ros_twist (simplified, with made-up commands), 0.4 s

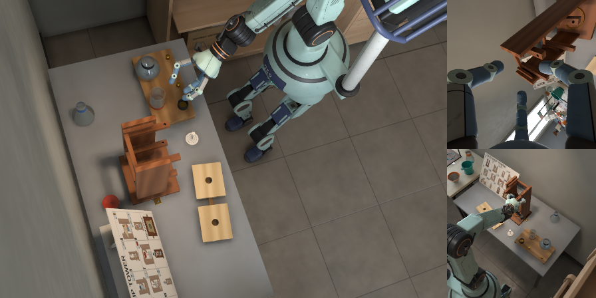R 504 17 435, 81 13 -57, -40 83 -39, 60, tips 0 -38 147, 32 19 146, -32 19 146. Base. Camera 938 578 1945, -28 -21 -94, -85 51 14

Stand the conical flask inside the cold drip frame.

twist: {linear: {x: 0.014, y: -0.038, z: -0.038}, angular: {x: 0.62, y: 0.00, z: -0.35}}
gripper: {position: 0.060}
thumb: {thumb_x: 0.000, thumb_y: 0.000, thumb_z: 0.000}
index: {index_x: 0.000, index_y: 0.000, index_z: 0.000}
middle: {middle_x: 0.000, middle_y: 0.000, middle_z: 0.000}
cmd_vel: {linear: {x: 0.000, y: 0.000}, angular: {z: 0.000}}
